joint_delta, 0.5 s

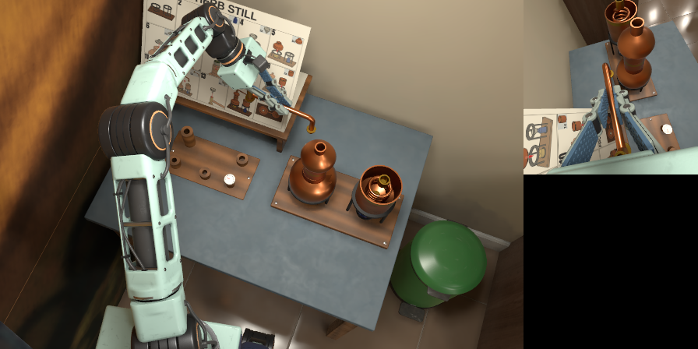R joints -19 56 -25 68 -18 71 -67, 616 -111 285, -14 -62 -78, -98 21 0, 12. Torso joints 416. Base. Camera -2 -159 1416, 36 6 -93, 16 -99 0

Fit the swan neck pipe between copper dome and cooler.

R551383472623458439432488
